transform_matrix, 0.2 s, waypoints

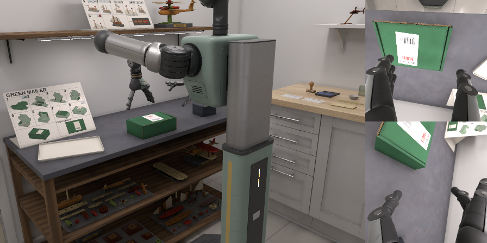R 595 -232 964, 49 55 -67, 66 27 70, 106, tips 0 -62 145, 23 103 129, 0 61 146, -23 95 135. L 582 54 978, 7 -12 -99, 2 99 -12, 126, tips 0 76 145, 23 -74 147, 0 -74 146, -23 -74 147. Base. Camera -849 1020 1423, 71 -63 -31, -67 -74 -1
right matrix: -0.571 0.660 0.489 0.595 0.787 0.270 0.554 -0.232 0.233 0.701 -0.674 0.964; gripper: 0.106; thumb: 0.000 -0.062 0.145; index: 0.023 0.103 0.129; middle: 0.000 0.061 0.146; ring: -0.023 0.095 0.135
left matrix: -0.997 0.018 0.071 0.582 0.009 0.992 -0.125 0.054 -0.073 -0.124 -0.990 0.978; gripper: 0.126; thumb: 0.000 0.076 0.145; index: 0.023 -0.074 0.147; middle: 0.000 -0.074 0.146; ring: -0.023 -0.074 0.147
base: 0.000 0.000 0.000

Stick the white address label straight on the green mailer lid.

right matrix: -0.571 0.657 0.492 0.595 0.789 0.272 0.551 -0.233 0.229 0.703 -0.674 0.965; thumb: 0.000 -0.063 0.145; middle: 0.000 0.061 0.147; ring: -0.023 0.100 0.131
left matrix: -0.996 0.011 0.088 0.592 0.005 0.998 -0.070 0.053 -0.089 -0.069 -0.994 0.996; middle: 0.000 -0.074 0.147; ring: -0.023 -0.073 0.147
